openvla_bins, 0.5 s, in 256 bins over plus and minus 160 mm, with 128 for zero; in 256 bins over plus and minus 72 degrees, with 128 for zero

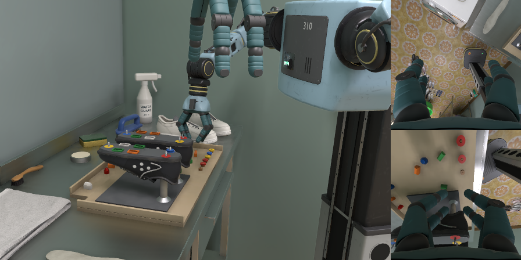R -5 23 1273, -10 99 11, 94 13 -32, 28, tips 19 -22 131, 19 22 131, -19 22 131, -19 -22 131. L 32 -88 481, -3 96 28, -23 -28 93, 112, tips 19 66 131, 19 -66 131, -19 -66 131, -19 66 131. Base. Camera 1413, 3 -96 -28

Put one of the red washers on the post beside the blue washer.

145 168 159 122 120 127 63 128 128 128 128 128 128 128 128 128 128 128 128 128 128 128 128 128 128 255 128 128 128 128 128 128 128 128 128 128 128 128 128 128 128
